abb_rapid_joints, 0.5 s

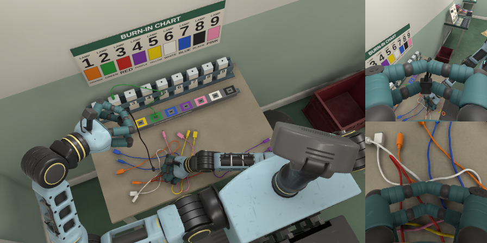R joints 15 -6 -68 77 9 -41 94, 341 241 812, 31 66 -68, 90 -43 0, 0, tips 19 -4 107, 19 5 108, -19 4 108, -19 -5 107. L joints -12 82 70 109 144 -87 69, 328 301 1423, 42 -83 -37, -89 -45 0, 0, tips 19 5 106, 19 -4 107, -19 -13 108, -19 13 108. Torso joints 772. Base. Camera -39 297 2125, 39 -14 -91, -37 -93 -1
T_ROB_R: MoveAbsJ [14.8,-5.7,-68.1,76.9,8.6,-40.9,93.9], vmax, fine, tool0;
T_ROB_R: g_MoveTo 0.0;
T_ROB_R: Set_thumb [18.6,-3.8,107.3];
T_ROB_R: Set_index [18.6,5.1,107.8];
T_ROB_R: Set_middle [-18.6,4.1,107.7];
T_ROB_R: Set_ring [-18.6,-5.0,107.4];
T_ROB_L: MoveAbsJ [-12.1,81.9,70.4,108.8,143.6,-86.6,68.8], vmax, fine, tool0;
T_ROB_L: g_MoveTo 0.0;
T_ROB_L: Set_thumb [18.6,5.4,106.4];
T_ROB_L: Set_index [18.6,-4.2,106.9];
T_ROB_L: Set_middle [-18.6,-13.0,107.7];
T_ROB_L: Set_ring [-18.6,13.0,107.7];
Set_torso [771.8];
Set_base [0.0,0.0,0.0];

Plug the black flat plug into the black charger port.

T_ROB_R: MoveAbsJ [9.9,-1.7,-65.4,87.1,1.7,-43.0,98.1], vmax, fine, tool0;
T_ROB_R: Set_thumb [18.6,-6.8,105.3];
T_ROB_R: Set_index [18.6,3.1,102.8];
T_ROB_R: Set_middle [-18.6,3.1,102.7];
T_ROB_R: Set_ring [-18.6,-3.0,102.5];
T_ROB_L: MoveAbsJ [-12.1,81.9,70.4,108.9,143.6,-86.6,68.9], vmax, fine, tool0;
T_ROB_L: Set_thumb [18.6,-7.2,95.4];
T_ROB_L: Set_index [18.6,14.0,87.7];
T_ROB_L: Set_middle [-18.6,7.1,88.1];
T_ROB_L: Set_ring [-18.6,-7.2,88.1];
